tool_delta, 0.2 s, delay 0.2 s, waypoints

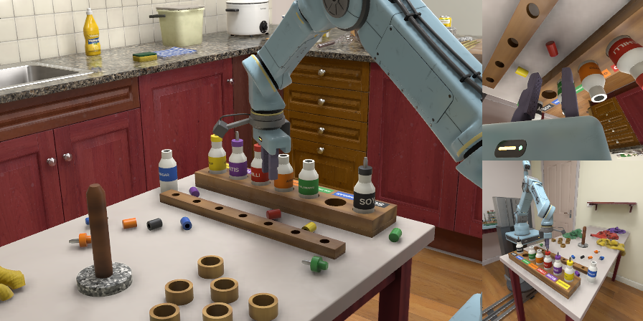R 41 400 1185, -1 100 5, -29 -5 95, 30. Camera 506, -1 31 95, 100 3 0

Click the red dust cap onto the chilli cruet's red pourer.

R499491557505460494500
